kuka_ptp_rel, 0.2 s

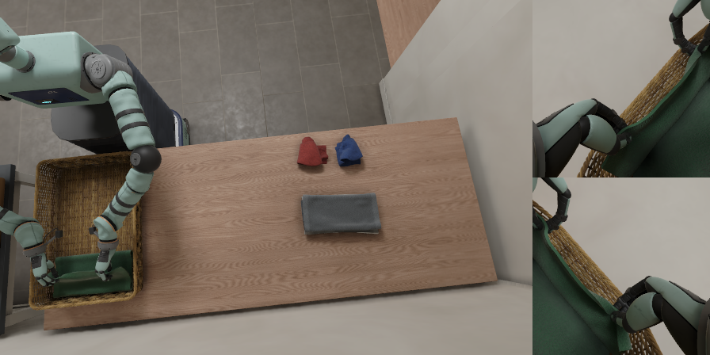R joints 96 38 -110 75 15 -48 135, 725 -93 89, 55 9 -83, 82 13 56, 0, tips 13 36 102, 17 48 105, 4 49 105. L joints 87 41 -95 75 13 -45 120, 725 102 88, 55 -10 -83, -82 15 -56, 0, tips 15 -36 102, 17 -48 104, 4 -49 104. Torso joints 213. Base. Camera 643 700 1186, -20 0 -98, 9 100 -1

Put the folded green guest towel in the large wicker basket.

R: PTP_REL {A1 0.11, A2 0.35, A3 -0.49, A4 1.53, A5 2.14, A6 -0.08, A7 -1.10}
L: PTP_REL {A1 -0.21, A2 0.45, A3 -0.43, A4 1.74, A5 2.07, A6 -0.95, A7 -0.89}
